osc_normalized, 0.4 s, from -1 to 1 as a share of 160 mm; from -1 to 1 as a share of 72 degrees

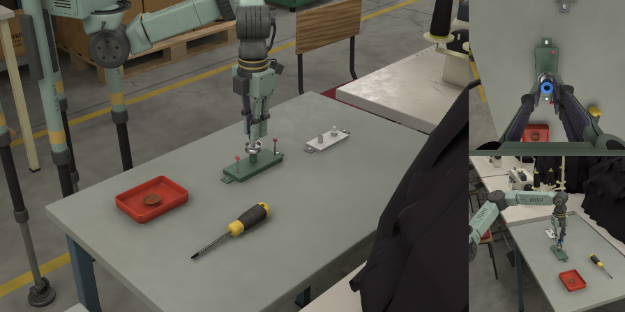R 731 -167 103, 0 0 -100, 93 -37 0, 20. Base. Camera 1233 -1251 725, -39 77 -50, 90 44 -2

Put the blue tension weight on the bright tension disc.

[-0.003, 0.001, -0.055, 0.000, 0.000, 0.000, 0.80, 0.000, 0.000, 0.000]
